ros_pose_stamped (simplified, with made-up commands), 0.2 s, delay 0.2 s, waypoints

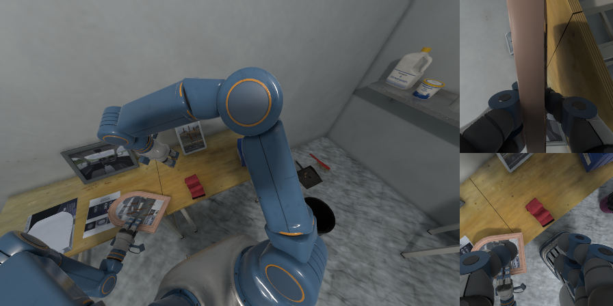R 473 36 406, 29 -20 -94, -66 -75 -4, 45, tips 0 -34 116, 15 33 117, -15 33 117. L 433 266 95, 85 -51 -15, -4 23 -97, 0, tips 0 14 116, 15 -8 120, -16 -8 120. Camera 51 -33 838, 59 -28 -76, -43 -90 0
right_pose: {position: {x: 0.4733, y: 0.0360, z: 0.4059}, orientation: {x: 0.920, y: -0.351, z: 0.171, w: 0.042}}
right_gripper: {position: 0.0446}
right_thumb: {thumb_x: 0.0000, thumb_y: -0.0341, thumb_z: 0.1161}
right_index: {index_x: 0.0153, index_y: 0.0331, index_z: 0.1170}
right_middle: {middle_x: -0.0153, middle_y: 0.0331, middle_z: 0.1170}
left_pose: {position: {x: 0.4333, y: 0.2657, z: 0.0947}, orientation: {x: -0.312, y: 0.693, z: -0.534, w: 0.371}}
left_gripper: {position: 0.0000}
left_thumb: {thumb_x: 0.0000, thumb_y: 0.0138, thumb_z: 0.1163}
left_index: {index_x: 0.0147, index_y: -0.0083, index_z: 0.1197}
left_middle: {middle_x: -0.0157, middle_y: -0.0080, middle_z: 0.1196}

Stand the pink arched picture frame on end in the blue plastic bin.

right_pose: {position: {x: 0.4727, y: 0.0360, z: 0.4058}, orientation: {x: 0.920, y: -0.351, z: 0.171, w: 0.042}}
right_gripper: {position: 0.0448}
right_thumb: {thumb_x: 0.0000, thumb_y: -0.0344, thumb_z: 0.1162}
right_index: {index_x: 0.0153, index_y: 0.0336, index_z: 0.1175}
right_middle: {middle_x: -0.0153, middle_y: 0.0336, middle_z: 0.1175}
left_pose: {position: {x: 0.4338, y: 0.2433, z: 0.1547}, orientation: {x: -0.179, y: 0.718, z: -0.514, w: 0.434}}
left_thumb: {thumb_x: 0.0000, thumb_y: -0.0040, thumb_z: 0.1040}
left_index: {index_x: 0.0151, index_y: 0.0077, index_z: 0.1110}
left_middle: {middle_x: -0.0155, middle_y: 0.0066, middle_z: 0.1110}
